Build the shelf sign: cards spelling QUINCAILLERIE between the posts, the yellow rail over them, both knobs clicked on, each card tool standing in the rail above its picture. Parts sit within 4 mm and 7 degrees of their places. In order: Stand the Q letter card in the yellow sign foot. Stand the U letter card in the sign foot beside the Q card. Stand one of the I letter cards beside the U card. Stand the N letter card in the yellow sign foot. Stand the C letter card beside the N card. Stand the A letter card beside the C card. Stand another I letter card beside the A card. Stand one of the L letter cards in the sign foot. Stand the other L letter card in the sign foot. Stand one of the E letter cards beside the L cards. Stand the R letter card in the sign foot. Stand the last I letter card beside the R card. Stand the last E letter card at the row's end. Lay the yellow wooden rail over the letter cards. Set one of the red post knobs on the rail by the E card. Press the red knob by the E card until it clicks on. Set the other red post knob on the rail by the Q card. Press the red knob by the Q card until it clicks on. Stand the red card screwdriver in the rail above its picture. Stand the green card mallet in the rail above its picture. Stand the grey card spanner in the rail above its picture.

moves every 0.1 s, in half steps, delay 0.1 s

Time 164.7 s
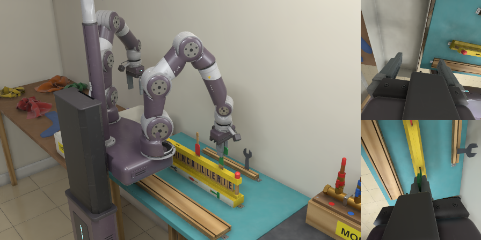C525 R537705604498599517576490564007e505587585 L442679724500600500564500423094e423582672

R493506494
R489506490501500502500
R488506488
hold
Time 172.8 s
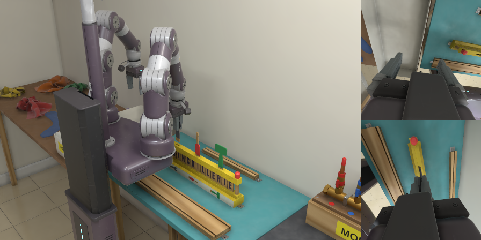C525 R492702657498599516576491564008e484588610 L442679725500600500564500423094e423582672

R499504498
hold
hold
hold
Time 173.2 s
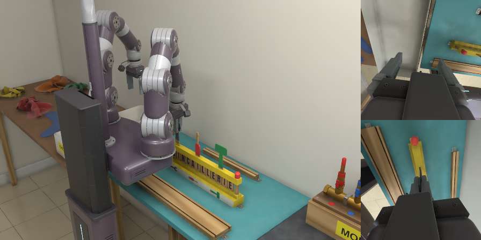C525 R492703657498599516576491564008e484588611 L442679725500600500564500423094e423582672

hold
R499506498
R498510496
R498508496502500499500
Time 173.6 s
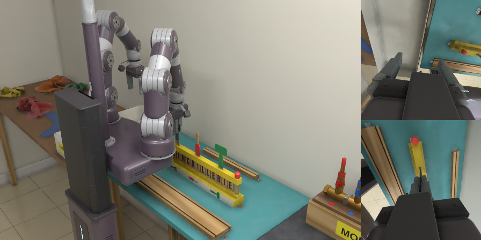C525 R492704657498599516576491564008e484589612 L442679725500600500564500423094e423582672

R498504496
R495506494
R491506489
R490504487
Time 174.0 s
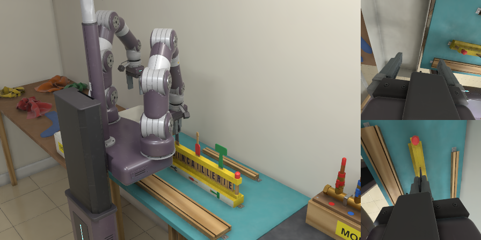C525 R491705657499598518576489564008e484589612 L442679724500600500564500423094e423582672

R492504488
R500502491
R508502492
R506504495493500503500
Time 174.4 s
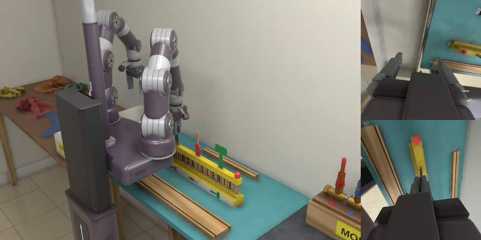C525 R491705656499598518576489564008e484589611 L442679725500600500564500423094e423582672

R503506501490500502500
R499512507484500498500
R496514511479500498500
R496512511479500498500
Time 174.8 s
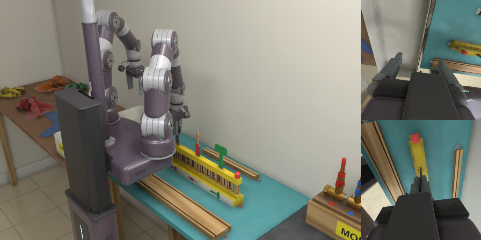C525 R492707658499600509576495565008e485590615 L442679725500600500564500423094e423582672

R497508508482500499500
R497502503
hold
hold
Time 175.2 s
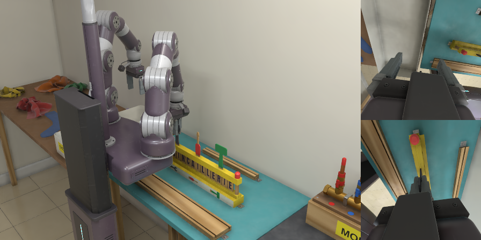C525 R492708660500600499576501565008e484594621 L442679725500600500564500423094e423582672

hold
R499500498501500502540
R499496498498500501540
R498476496500500500531
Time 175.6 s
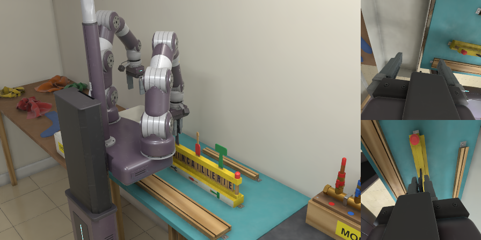C525 R492708660499600499576501565034e484594621 L442679725500600500564500423094e423582672

R500450496
R500424496
R502410490500500500504
R514422472
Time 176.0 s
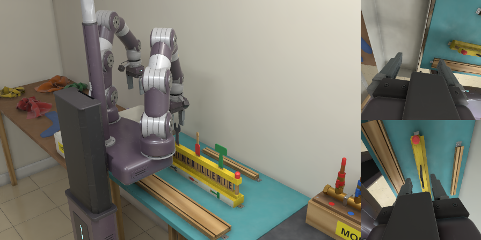C525 R492697659499600500576501565054e483589615 L442679725500600500564500423094e423582672

R527446448498500501506
R539470426
R550486410500500500507
R555492401
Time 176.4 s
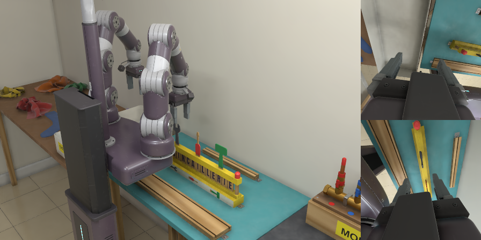C525 R498687648499600500576501565067e483583602 L442679725500600500564500423094e423582672

R554494399499500498506
R552492400
R555492401497500499506e492488453
R555494401e492490462
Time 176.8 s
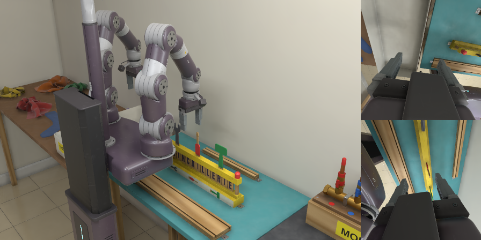C525 R509686628499600501576501565079e482580588 L442679724500600500564500423094e423582672

R555494401497500497507e490494467
R555494401e490498472
R555492401497500499505e494498481
R552492405e499500487
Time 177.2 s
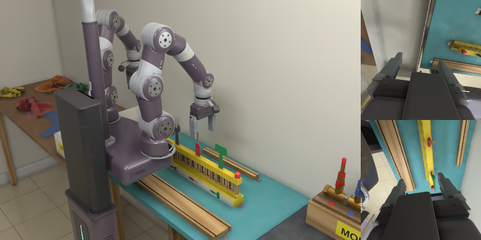C525 R520684608499600501576501565091e480578581 L442679724500600500564500423094e423581672

R547494413e504500494
R536496434497500497500e507500497
R524498455497500497503e506500499
R515498474e504500500
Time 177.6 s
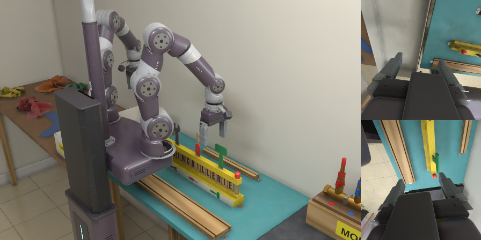C525 R528683593498600501576501565094e481578579 L442679724500600500564500423094e423581672

R509498485e503500501
R503498492e503500501
Re501500502
hold
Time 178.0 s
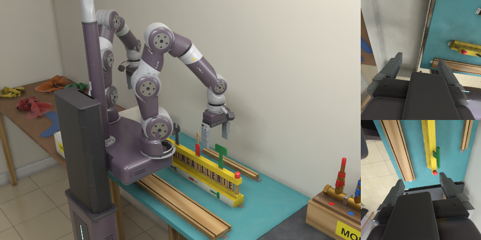C525 R530683591499600500576501565094e481578579 L442679724500600500564500423094e423581672

hold
hold
hold
hold
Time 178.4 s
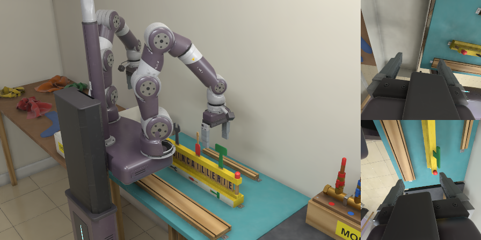C525 R530683591499600499576501565094e481578579 L442679724500600500564500423094e423581672

hold
hold
hold
hold
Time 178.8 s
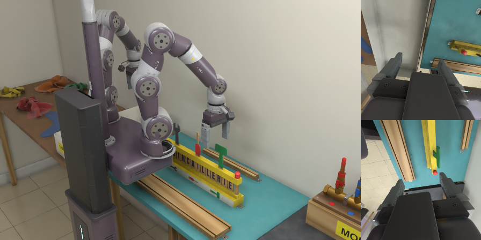C525 R530683591499600499576501565094e481578579 L442679724500600500564500423094e423581672

done
